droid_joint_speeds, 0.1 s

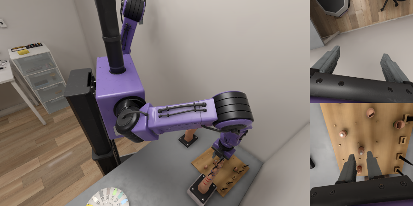R joints 121 25 12 98 122 37 -6, 491 -291 70, 0 0 -100, 42 -91 0, 27. L joints 161 -17 -82 91 67 -128 -32, 250 500 598, 0 0 -100, 0 100 0, 94. Torso joints 786. Base. Camera 45 -566 816, 22 72 -66, 96 -28 1

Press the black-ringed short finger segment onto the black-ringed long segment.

[-0.30, -0.04, 0.05, -0.19, -0.02, -0.13, 0.06, 0.72, 0.00, -0.01, 0.00, 0.00, 0.00, 0.00, 0.00, 0.00, 0.001, 0.000, 0.000, 0.00]
